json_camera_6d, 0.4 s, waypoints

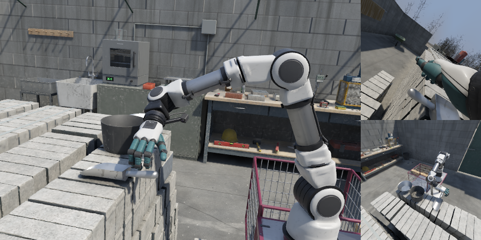R -87 133 769, -13 99 -9, -16 -10 -98, 0, tips 64 96 79, 23 81 105, 4 84 111, -13 78 106. Camera 1481, 7 -96 -26
{"arm": {"position": [-0.087, 0.133, 0.769], "rotation": [0.979, 0.110, -0.172, -0.161, -0.105, -0.981], "gripper": 0.000, "thumb": [0.064, 0.096, 0.079], "index": [0.023, 0.081, 0.105], "middle": [0.004, 0.084, 0.111], "ring": [-0.013, 0.078, 0.106]}}

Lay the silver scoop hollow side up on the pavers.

{"arm": {"position": [-0.094, 0.174, 0.787], "rotation": [0.979, 0.110, -0.172, -0.160, -0.105, -0.981], "gripper": 0.000, "thumb": [0.064, 0.096, 0.079], "index": [0.023, 0.081, 0.105], "middle": [0.004, 0.084, 0.111], "ring": [-0.013, 0.079, 0.106]}}
